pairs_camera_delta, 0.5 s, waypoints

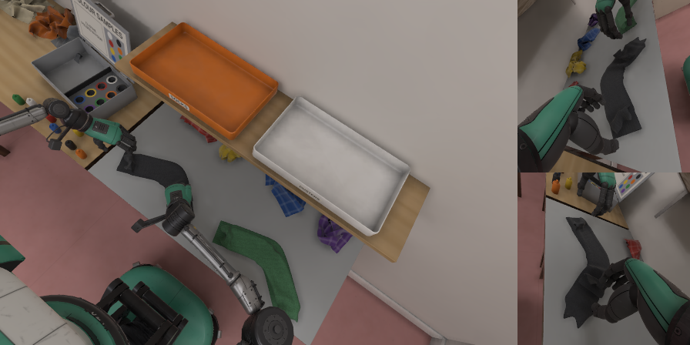R -263 103 896, -11 39 92, -29 -89 34, 40, tips 15 19 124, 21 74 125, 4 74 126, -13 74 121, -27 79 109. L -480 -75 946, -11 40 91, -99 -11 -7, 70, tips 15 -4 124, 21 -89 125, 4 -89 125, -12 -90 122, -27 -91 108. Base. Camera 978, 11 -39 -91

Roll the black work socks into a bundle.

R: position x=-2 y=+31 z=+20 rotation rx=+1.4 ry=-0.3 rz=+0.4 grip=-18 thumb thumb_x=+1 thumb_y=+13 thumb_z=-2 index index_x=-1 index_y=-10 index_z=-1 middle middle_x=+0 middle_y=-9 middle_z=-2 ring ring_x=+0 ring_y=-6 ring_z=+0 little little_x=+0 little_y=-9 little_z=+0 | L: position x=+0 y=+0 z=+0 grip=+1 thumb thumb_x=+0 thumb_y=+0 thumb_z=+0 index index_x=+0 index_y=-1 index_z=+0 middle middle_x=+0 middle_y=+0 middle_z=+0 ring ring_x=+0 ring_y=+0 ring_z=+0 little little_x=-1 little_y=+0 little_z=+0 | base forward=+0 left=+0 turn_left=+0.0
